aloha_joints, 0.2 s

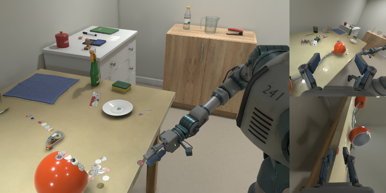R joints -2 61 -44 117 -144 -3 -87, 377 -166 11, 62 71 -33, 23 24 94, 30. L joints 11 57 27 99 -60 78 -38, 461 414 359, 53 -82 -22, -80 -57 19, 96. Torso joints 344. Base. Camera 273 540 685, 16 -86 -49, -98 -19 2
[0.184, 0.991, 0.479, 1.729, -1.039, 1.365, -0.658, 1.00, -0.031, 1.068, -0.772, 2.039, -2.519, -0.051, -1.520, 0.31, 0.344, 0.000, 0.000, 0.000]

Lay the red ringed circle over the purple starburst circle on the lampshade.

[0.184, 0.991, 0.479, 1.729, -1.039, 1.365, -0.658, 1.00, -0.005, 1.048, -0.785, 2.031, -2.519, -0.032, -1.518, 0.31, 0.344, 0.000, 0.000, 0.000]
